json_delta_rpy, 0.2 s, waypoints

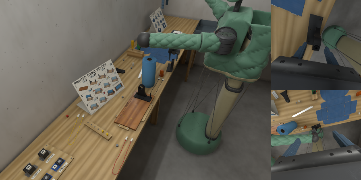R 629 -132 620, 0 0 -100, 0 -100 0, 110. L 470 -83 131, 0 0 -100, -99 -14 0, 60. Base. Camera 151 1489 1098, 32 -67 -67, -90 -43 -1

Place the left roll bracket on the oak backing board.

{"right": {"position": {"x": -0.1, "y": 0.5, "z": 0.0}, "rotation": {"roll": -0.1, "pitch": -0.1, "yaw": 0.0}}, "left": {"position": {"x": -0.5, "y": -2.2, "z": -31.3}, "rotation": {"roll": -0.1, "pitch": 0.0, "yaw": 0.2}}, "base": {"forward": 0.0, "left": -0.1, "turn_left": 0.0}}
